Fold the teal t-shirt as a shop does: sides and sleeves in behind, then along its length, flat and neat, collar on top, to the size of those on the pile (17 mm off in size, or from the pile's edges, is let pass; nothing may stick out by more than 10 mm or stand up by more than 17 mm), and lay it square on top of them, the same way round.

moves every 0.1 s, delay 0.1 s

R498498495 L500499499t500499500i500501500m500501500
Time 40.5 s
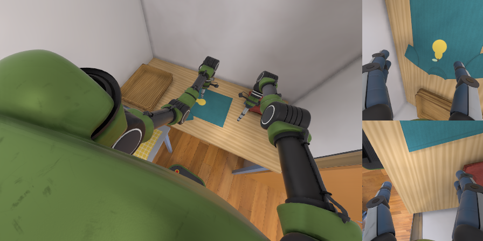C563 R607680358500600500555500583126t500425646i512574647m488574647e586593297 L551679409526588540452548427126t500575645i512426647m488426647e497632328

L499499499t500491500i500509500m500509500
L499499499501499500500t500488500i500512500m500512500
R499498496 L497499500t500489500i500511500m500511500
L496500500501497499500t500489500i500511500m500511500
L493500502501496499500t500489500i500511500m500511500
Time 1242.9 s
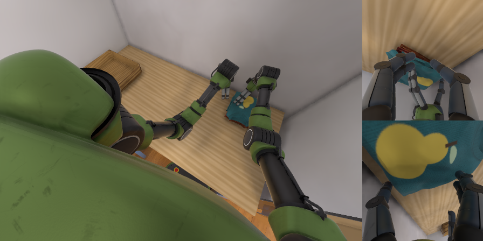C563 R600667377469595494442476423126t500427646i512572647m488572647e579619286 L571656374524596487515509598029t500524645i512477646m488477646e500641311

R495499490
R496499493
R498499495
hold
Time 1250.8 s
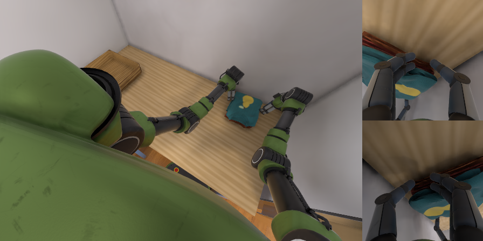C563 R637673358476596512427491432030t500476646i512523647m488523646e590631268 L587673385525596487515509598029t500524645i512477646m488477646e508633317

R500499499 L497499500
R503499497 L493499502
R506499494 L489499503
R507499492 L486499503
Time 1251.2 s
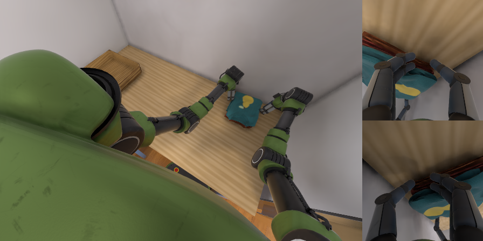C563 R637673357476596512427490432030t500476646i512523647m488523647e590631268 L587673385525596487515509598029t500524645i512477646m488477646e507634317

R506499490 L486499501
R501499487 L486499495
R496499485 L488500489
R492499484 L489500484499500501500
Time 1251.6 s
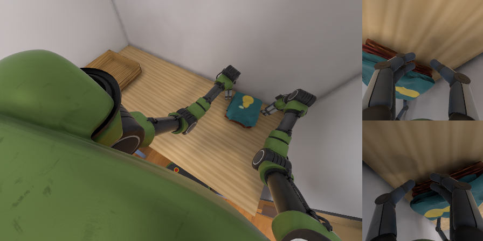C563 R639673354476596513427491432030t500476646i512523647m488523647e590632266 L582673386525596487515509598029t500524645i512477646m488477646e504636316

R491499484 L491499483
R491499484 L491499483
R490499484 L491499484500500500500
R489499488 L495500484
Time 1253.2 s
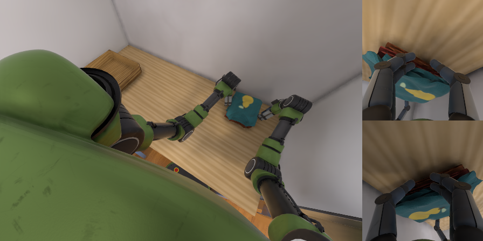C563 R631673347476596512427491432030t500476646i512523647m488523647e584640259 L580673374524596487515510598030t500524645i512477646m488477646e501641309

R507499491 L486499501
R502499489 L487500495
R497499488 L488499489
R494499487 L489499485
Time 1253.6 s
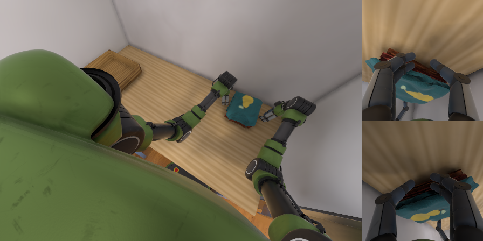C563 R634673344476596513427491432030t500476646i512523647m488523647e585640257 L575673375524596487515510598030t500524645i512477646m488476647e498643309

R493499487 L490499483
R493499488 L491499483
R492500489 L492500483
R491500493 L498499485
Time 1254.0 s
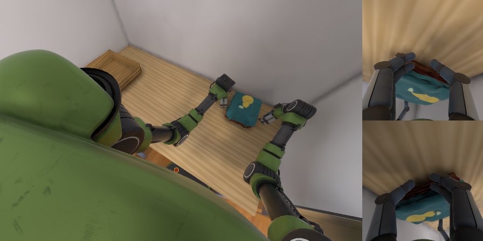C563 R632672340476596513427491432030t500476646i512523647m488523647e583643254 L572673369524596487515510598030t500524645i512477646m488476647e495646305

R489499498 L504499487
R488499501 L509499489
R488499503 L510499491
R491500503 L507499494
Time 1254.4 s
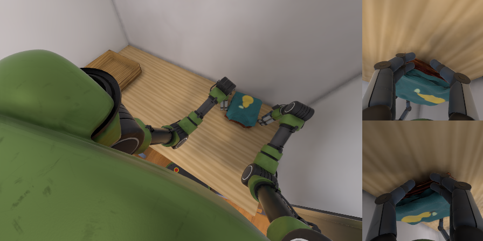C563 R628673339476596513427491432030t500476646i512523647m488523647e581645253 L573673364524596487515510598030t500524645i512477646m488476647e495647302

R494499502 L504499496
L502500497
hold
R500500499 L499500500m500500499
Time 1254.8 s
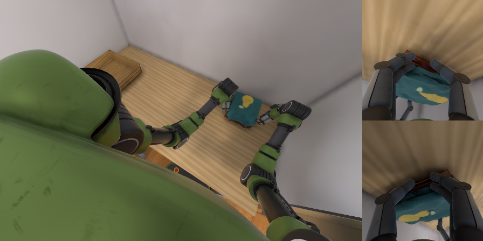C563 R626672339476596512427491432030t500476646i512523647m488523646e580645253 L575673363524596487515510598030t500524645i512477646m488477647e495647302

R502500498 L497500501
R505499496 L492499503
R508498494 L488498505
R509494494 L488494505
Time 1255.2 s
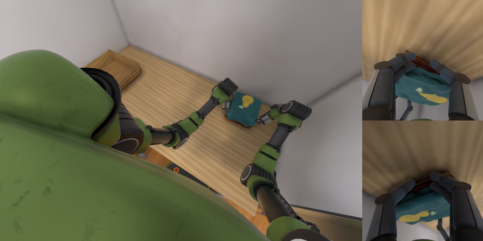C563 R627673339476596512427490432030t500476646i512523647m488523647e580645253 L574673364524596487515510598029t500524645i512477646m488477646e495647302

R507490495 L490490505m500500501
R503486497 L494486503
R501484498 L497484501
R500482498 L499482500
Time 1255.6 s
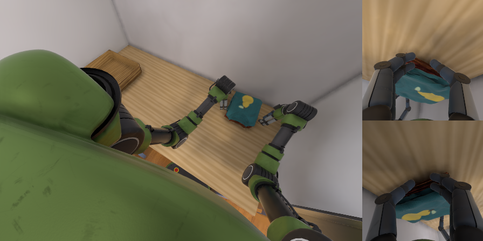C563 R630670337476596512427491432030t500476646i512523647m488523647e582644253 L571670366524596487515510598030t500524645i512477646m488477647e494647303

R499482498 L499481499
R499482498 L499481499
R498483499 L499482499
R499486499 L500486500
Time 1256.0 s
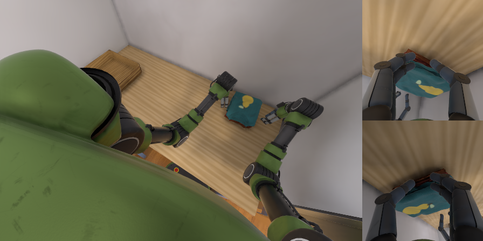C563 R630664337476596513427491432030t500476646i512523647m488523647e583643254 L571664366524596487515510598029t500524645i512477646m488477647e495646304

R499491499 L500491500
R499495500
hold
hold
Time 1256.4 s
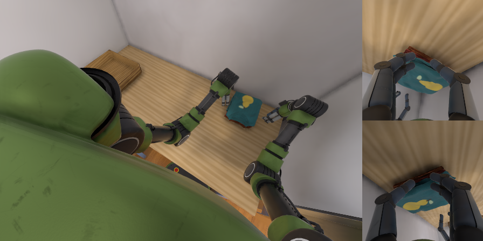C563 R630661337476596513427491432030t500476646i512523647m488523647e584642255 L571660366524596487515510598029t500524645i512477646m488477647e497645305

R499499499
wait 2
R499499499501500500500 L499499499
R498499499501500499500 L500499498501500500500
R495499499502500498500 L501499496503500499500
R492498499504500496500 L502499493506500499500
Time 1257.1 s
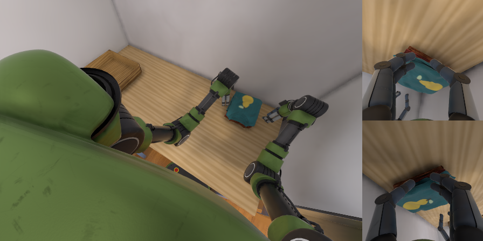C563 R629660337476596513427491432030t500476646i512523647m488523647e583643255 L571660366524596487515510598029t500524645i512477646m488477647e497645305

R488498498506500494500 L504498490509500499500
R485497497507500492500 L506497488511501499500
R483497497507499491500 L507497487512501499500
R482497498508499490500 L507498486513501499500
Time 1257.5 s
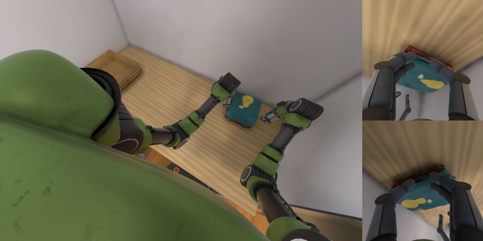C563 R626660337482597519427500432030t500476646i512523647m488523647e579646251 L572660363525597496515501599029t500524645i512477646m488477647e495647301

R482498498508499490500 L508498486513501499500
R481498498509499490500 L508498485513501499500
R482498498509499490500 L508498486513501499500
R482498498509499490500 L507498486513501499500
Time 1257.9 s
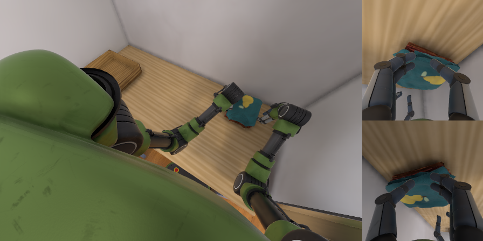C563 R620659336495596529429517432030t500476646i512523647m488523647e570651242 L576659358526596512516483597029t500524645i512477646m488477647e493650294

R482498498508500490500 L507498486513501498500
R482499498508500491500 L508499486513501498500
R483501498507500492500 L508501487512500499500
R485504498506499493500 L507505488509500499500
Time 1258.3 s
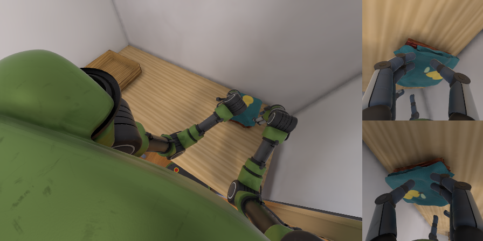C563 R615659336505593537432530434030t500476646i512523647m488523647e565654236 L578659355528593525517470594029t500524645i512477646m488477647e491651290

R487509499 L505510490
R490514499 L504514492
R493516500 L502516495501500500500
R496517500 L501517497
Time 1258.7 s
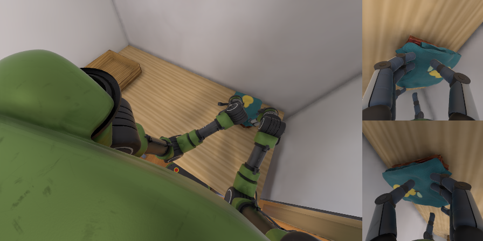C563 R611661336510590542434538435030t500476646i512523647m488523647e561655231 L581662351529590532516462591029t500524645i512477646m488477647e489653287

R498514500 L500515498
R499511499 L500512499
R499507499 L499507499
R499504499 L499504500
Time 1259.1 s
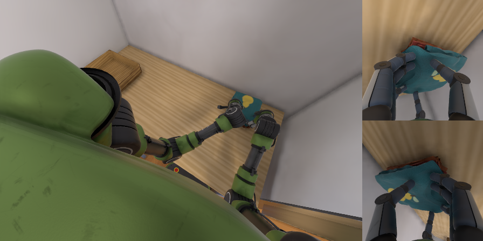C563 R610667336510590542434538435030t500476646i512523647m488523647e560656228 L581667350529590533517462591029t500524645i512477646m488477647e487653286

hold
L499501500
hold
R500500501 Li500499501
L500500501
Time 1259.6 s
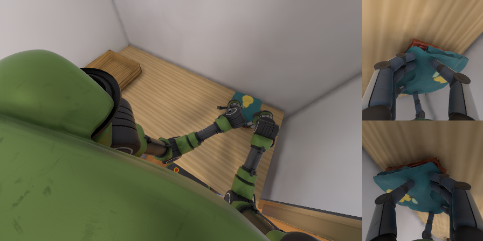C563 R610668336510590542434538435030t500476646i512522646m488523647e560656228 L581668351529590533517462591029t500524645i512478646m488477647e487653286

R501500502 L501500503499500500500i500498501
R501500502 L501500504
R501500503i500501501 L501500504499500501500i500498501
R501500503 L501501503499500501500
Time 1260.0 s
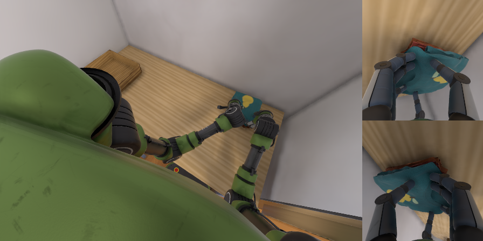C563 R610668337510590542434538435030t500476646i512523646m488523647e560656229 L582668352528590532517463591030t500524645i512477646m488477647e488653287

R501500503499500500500 L501501503i500498501
R501500503i500501500 L501501503499500500500
R501500503 L501501504499500500500
R501500503 L501501503
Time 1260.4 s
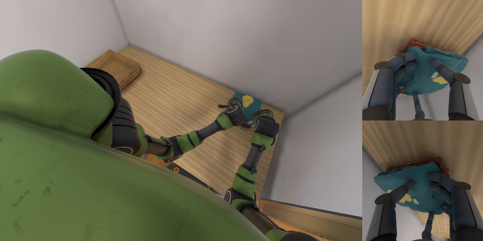C563 R611668338510591541434537434030t500476646i512523647m488523647e561656230 L582668353528591531517464592030t500524645i512477647m488477647e489652287

L501501502
L500501501500500500500
hold
hold
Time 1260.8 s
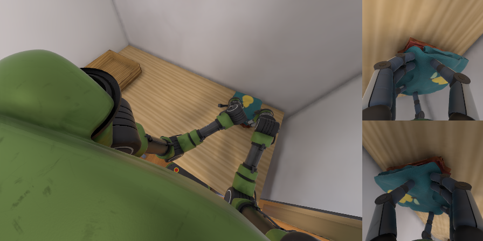C563 R611668339510591541434537434031t500476646i512523646m488523647e561655231 L582668353527591530517465592030t500524645i512477647m488477647e490652288

R500499500 L500500501i500499501
R500497500 L500498501
R500495501501500500500i500500501 L500497501501500499500
R499494500502500500500 L500495500502500499500
R499493500 L500494500
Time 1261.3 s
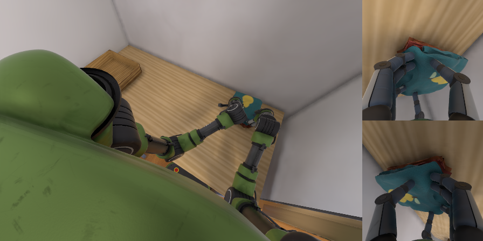C563 R611667339510591541434537434031t500476646i512524647m488523647e561655231 L582668353528591530517465592030t500524645i512476647m488477647e490652288

R499493499502500499500i500499500 L499493500502501499500i500501500
R499493500i500499499 L499493500i500501499
R499495500 L499495500i500501499
R499496500 L500496500501500499500
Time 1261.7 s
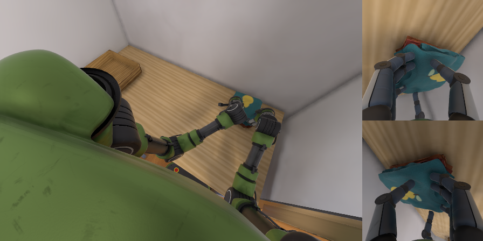C563 R611665339510590543435539435030t500476646i512523647m488523647e561655231 L583666354529590532517463591030t500524645i512476647m488477647e489652287

R500496500 L500496500
R500493500 L500493500500500500500
R500490500499500500500 L500489500
R500485501498500501500 L500484501
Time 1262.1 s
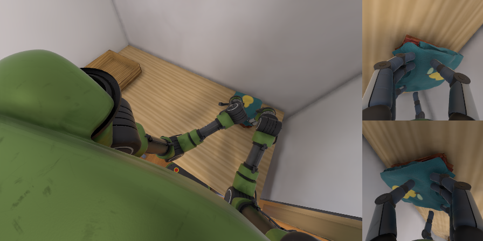C563 R611663339511590543435539435030t500476646i512523646m488523647e561655231 L583664354529590532517462591030t500524645i512477647m488477647e490652287

R501482503497500502500 L501481502499500501500
R504481507496500503500 L503481507497500502500
R508484511494500503500 L506484512494500503500
R511488515493500504500 L508488517493500503500
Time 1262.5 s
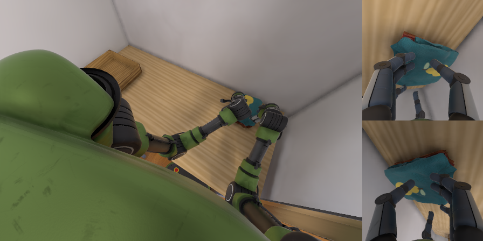C563 R612658341508591540434535434030t500476646i512523646m488523647e564654236 L584658355528591530518465592030t500524645i512477647m488477647e493651289

R512490518493500505500 L509490520492501503500
R512491519493500505500 L509491521492501503500
R512491519492500505500 L509491522491501503500
R513491518492500505500 L509491522491500504500
